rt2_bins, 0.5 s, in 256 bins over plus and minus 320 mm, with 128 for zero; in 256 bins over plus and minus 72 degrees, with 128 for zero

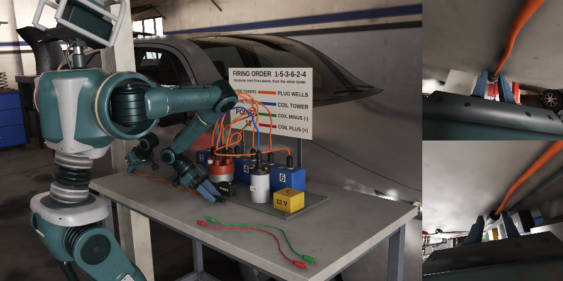R 380 -166 836, 34 -64 -69, 89 46 0, 38. L 381 365 836, -1 73 -69, -100 0 1, 24. Base. Camera -507 -1169 1330, 65 73 -22, 74 -67 -5

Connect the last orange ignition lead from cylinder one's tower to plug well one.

0 128 128 128 128 128 128 254 128 128 128 128 128 128 255 128 128 128
